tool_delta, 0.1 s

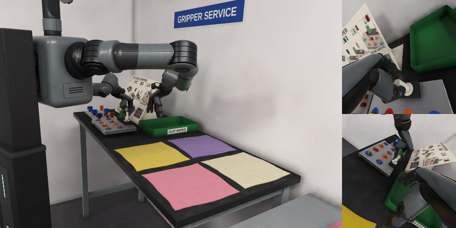R -67 305 1271, -1 100 0, -53 -1 85, 96, tips 17 -13 122, 29 106 123, 6 107 125, -18 107 121. L -241 356 1443, 2 100 2, -55 3 -84, 10, tips 17 -33 123, 25 -60 124, 6 -59 124, -14 -43 57. Base. Camera 452, 1 24 97, 100 -4 0

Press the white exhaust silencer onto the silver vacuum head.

R500500500t500500500r500500500 L500500498499500500490t504469486i499518493m500514493r500500500 B500500500
